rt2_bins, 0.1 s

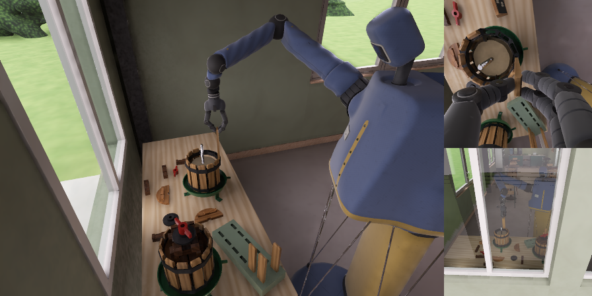R 736 -312 449, -4 -1 -100, -98 -18 4, 6, tips 0 -14 176, 15 13 178, -15 14 177. Base. Camera 471 882 1095, 17 -83 -54, -98 -18 -4

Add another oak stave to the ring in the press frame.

0 128 128 126 128 128 128 255 128 128 128 128 128 128 128 128 128 128 128 128
